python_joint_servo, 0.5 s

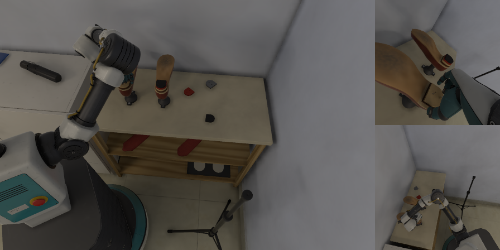R joints -2 133 105 -78 94 -43, 365 -440 161, 0 -1 -100, -51 -86 1, 42, tips 15 7 124, 15 85 125, 6 44 74, -9 41 65, -22 39 59. Torso joints 191. Base. Camera -420 -355 922, 48 -27 -84, -45 -89 3
arm.servo_j([-0.037, 2.323, 1.831, -1.359, 1.638, -0.745])
arm.gripper.move(0.042)
arm.move_thumb(0.015, 0.007, 0.124)
arm.move_index(0.015, 0.085, 0.125)
arm.move_middle(0.006, 0.044, 0.074)
arm.move_ring(-0.009, 0.041, 0.065)
arm.move_little(-0.022, 0.039, 0.059)
torso.move(0.191)
base.move(0.000, 0.000, 0.000)

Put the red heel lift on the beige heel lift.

arm.servo_j([0.148, 2.403, 1.792, -1.321, 1.580, -0.953])
arm.gripper.move(0.043)
arm.move_thumb(0.015, 0.006, 0.124)
arm.move_ring(-0.009, 0.040, 0.066)
